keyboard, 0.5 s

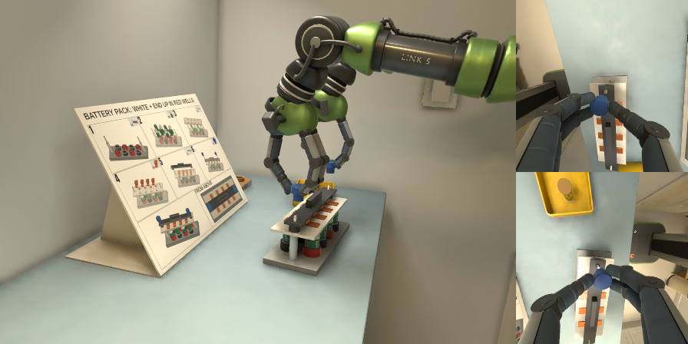R 163 198 879, 17 99 -3, 96 -17 -21, 17, tips 0 -19 145, 12 14 147, -12 16 146. L 74 198 682, 14 98 -10, -81 17 55, 17, tips 0 16 145, 12 -18 146, -12 -18 146. Base. Camera 348, 1 25 97, 100 -4 0

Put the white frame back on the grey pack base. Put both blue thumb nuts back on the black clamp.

R> a1 x15 L> a1 f1 x15
